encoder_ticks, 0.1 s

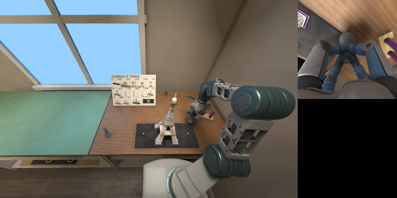R joints 64 -59 11 117 1 51 92, 467 -182 132, 0 -1 -100, -14 -99 1, 7, tips 0 -13 155, 14 0 155, 0 13 155, -13 0 156. Torso joints 580. Base. Head 0 45. Camera 21 163 755, 71 0 -71, 0 -100 0
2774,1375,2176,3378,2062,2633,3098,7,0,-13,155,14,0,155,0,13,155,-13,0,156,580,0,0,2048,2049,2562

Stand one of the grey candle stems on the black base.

2798,1304,2097,3481,2063,2620,2997,0,0,18,132,-32,0,113,0,-31,114,33,0,112,580,0,0,2048,2049,2562
